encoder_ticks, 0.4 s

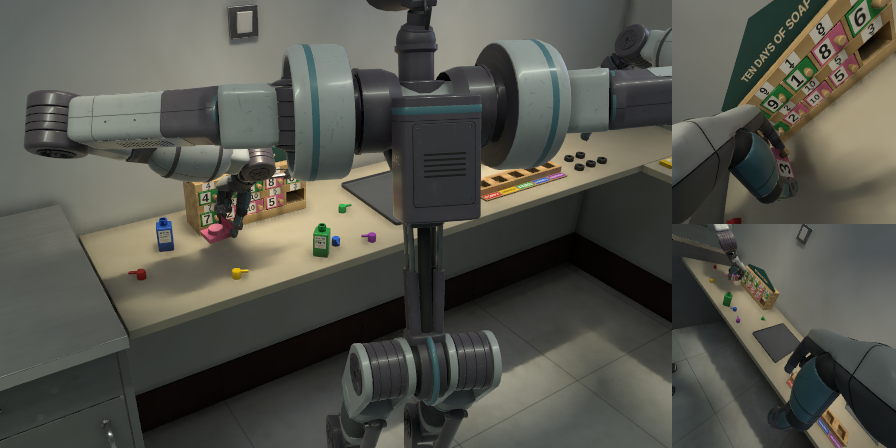R joints 87 116 -72 125 123 -56 -47, 386 -512 325, -1 0 -100, 67 74 0, 44, tips 21 13 153, 21 102 155, 9 54 93. L joints 92 72 -109 138 24 -89 98, 464 354 73, -11 22 -97, -91 -42 1, 31, tips 22 -23 153, 22 -93 155, 9 -55 79. Torso joints 508. Camera -1004 349 897, 85 -16 -49, -18 -98 2
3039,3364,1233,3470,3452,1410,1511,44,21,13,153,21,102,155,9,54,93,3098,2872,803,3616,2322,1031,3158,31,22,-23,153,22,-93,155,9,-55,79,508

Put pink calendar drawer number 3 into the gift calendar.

3039,3364,1231,3469,3452,1411,1510,45,21,13,153,21,102,155,9,54,92,3125,2850,772,3615,2252,1254,2902,15,23,-51,147,26,-65,148,9,-55,79,509
